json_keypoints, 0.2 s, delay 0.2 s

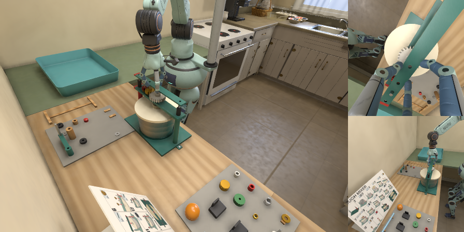R 404 279 261, -11 3 -99, 99 3 -11, 48, tips 0 -16 152, 31 25 148, -32 25 147. Base. Camera 828 817 661, -55 -53 -64, -74 67 7
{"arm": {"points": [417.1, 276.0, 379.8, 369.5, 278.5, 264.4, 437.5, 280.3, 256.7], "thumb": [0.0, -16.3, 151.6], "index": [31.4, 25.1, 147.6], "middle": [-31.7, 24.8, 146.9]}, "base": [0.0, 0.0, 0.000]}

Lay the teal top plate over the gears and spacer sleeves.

{"arm": {"points": [416.8, 275.6, 376.2, 377.0, 279.1, 259.9, 430.1, 280.2, 254.0], "thumb": [0.0, 16.0, 133.2], "index": [29.1, 3.7, 144.9], "middle": [-26.7, 1.6, 143.1]}}
